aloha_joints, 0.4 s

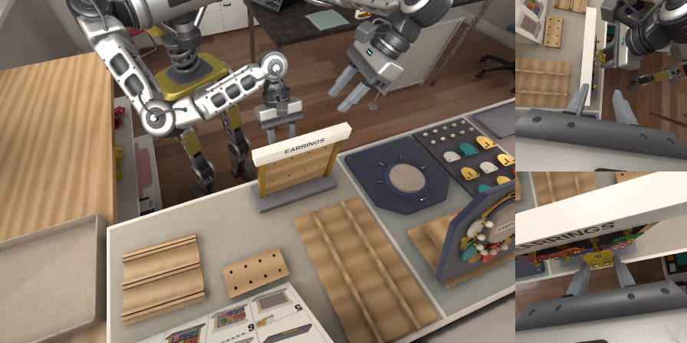R joints 57 6 -61 89 28 -108 80, 506 -19 984, 40 -15 -91, -36 -93 0, 41. L joints 91 9 -67 31 101 -106 -92, 569 86 1126, -24 -44 -87, -88 48 0, 45. Torso joints 482. Base. Camera 786 -333 1491, -43 34 -83, 65 76 -3
[1.591, 0.162, -1.161, 0.533, 1.758, -1.846, -1.603, 0.41, 0.995, 0.099, -1.059, 1.554, 0.481, -1.889, 1.396, 0.38, 0.482, 0.000, 0.000, 0.000]

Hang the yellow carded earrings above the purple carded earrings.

[1.591, 0.163, -1.161, 0.534, 1.758, -1.846, -1.602, 0.41, 1.004, 0.102, -1.053, 1.513, 0.481, -1.857, 1.370, 0.36, 0.482, 0.000, 0.000, 0.000]
